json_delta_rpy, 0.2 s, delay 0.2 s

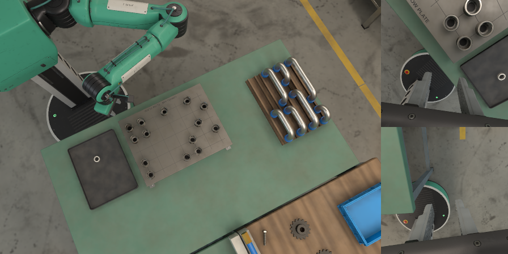R 438 -311 1060, 0 0 -100, 0 -100 0, 35. L 422 217 1051, -1 -1 -100, 60 -80 0, 42. Base. Camera 865 290 2081, -20 12 -97, 55 84 -1

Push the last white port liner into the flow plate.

{"right": {"position": {"x": -0.2, "y": -0.2, "z": 0.3}}, "left": {"position": {"x": 1.4, "y": 46.7, "z": 6.4}, "rotation": {"roll": 0.0, "pitch": -0.1, "yaw": -7.9}}}
